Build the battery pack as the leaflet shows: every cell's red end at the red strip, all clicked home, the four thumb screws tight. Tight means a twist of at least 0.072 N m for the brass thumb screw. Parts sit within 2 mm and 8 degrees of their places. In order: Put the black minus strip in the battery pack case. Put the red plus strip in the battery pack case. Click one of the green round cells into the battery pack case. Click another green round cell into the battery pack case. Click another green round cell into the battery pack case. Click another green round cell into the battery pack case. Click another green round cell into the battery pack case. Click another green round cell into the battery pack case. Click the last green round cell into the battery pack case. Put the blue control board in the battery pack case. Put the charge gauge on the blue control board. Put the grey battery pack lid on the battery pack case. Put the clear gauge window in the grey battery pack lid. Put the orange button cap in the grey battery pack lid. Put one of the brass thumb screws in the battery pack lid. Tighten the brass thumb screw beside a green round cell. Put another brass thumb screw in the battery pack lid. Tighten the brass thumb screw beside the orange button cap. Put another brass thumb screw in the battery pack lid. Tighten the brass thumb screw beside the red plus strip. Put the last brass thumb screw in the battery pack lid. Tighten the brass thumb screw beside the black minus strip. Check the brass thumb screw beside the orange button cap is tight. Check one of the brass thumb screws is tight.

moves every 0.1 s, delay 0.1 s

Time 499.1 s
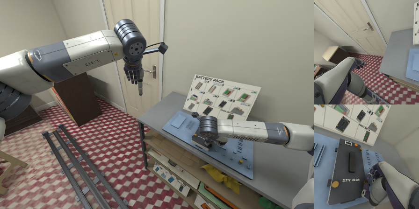C536 R574629338499600502598500517002t516534606i518558607m506545563r490543556l478542551e621565298 L479554361500600500523500403096t515512623i521394624m504394625r487393622l472396602e416525294

R500501502498544500500e484494520
R501501502498528500500
hold
R502501502499503500500
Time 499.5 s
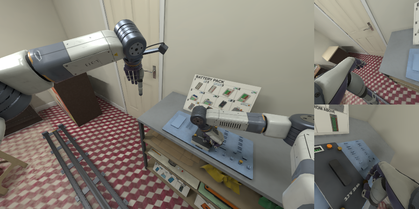C536 R574629337500600501594500467002t516534606i518558607m506545563r490543556l478542551e616564303 L479554361500600500523500403096t515512623i521394624m504394625r487393622l472396602e416525294

Rt504506497i501496498
hold
Rt502503498i500498499
R502500502t500501500i500499500
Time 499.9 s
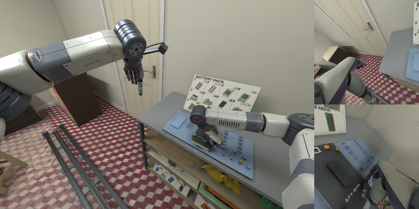C536 R574629338501600501594500467002t516534606i519558607m506545563r490543556l478542551e616564304 L479554361500600500523500403096t515512623i521394624m504394625r487393622l472396602e416525294

R502499502499495501500t500498500i500502500
R502500501499483501500t500496502i500504500
R502500500499468500500t500496501e510493490
R501500500499454500500t500498500
